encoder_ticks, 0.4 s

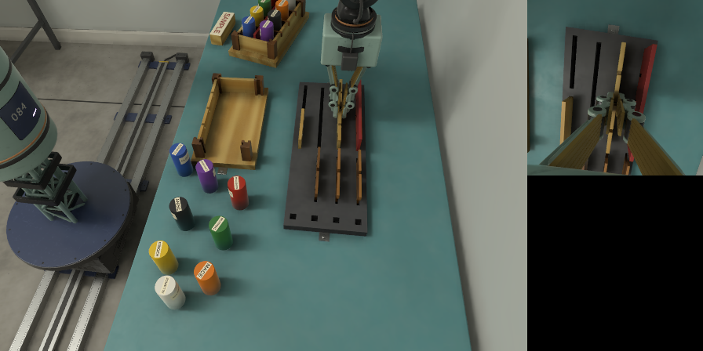R joints -3 61 67 0 53 92, 1017 57 35, 0 0 -100, 100 2 0, 6. Torso joints 155. Camera 968 -684 775, -13 56 -82, 99 14 -5
2010,2739,2807,2047,2647,3098,6,155

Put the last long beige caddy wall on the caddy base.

2010,2730,2806,2047,2656,3098,0,156
